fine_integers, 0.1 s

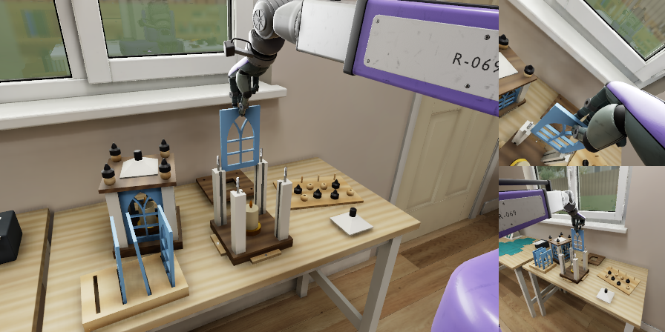R 710 160 333, 0 1 -100, 100 8 0, 0, tips 15 40 122, 24 55 121, 4 55 122, -8 28 70, -16 29 62. Base. Camera 20 427 550, 82 -35 -44, -38 -92 1
70964,15994,33259,-21256,-22969,-141,42,1500,3963,12158,2414,5530,12131,375,5480,12244,-780,2838,7017,-1607,2882,6195,0,0,0

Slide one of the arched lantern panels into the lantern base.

70910,16043,32112,-21259,-22971,-145,0,1860,6341,10964,2134,4374,11713,463,4244,11580,-807,2821,6749,-1514,2902,6381,2,10,0
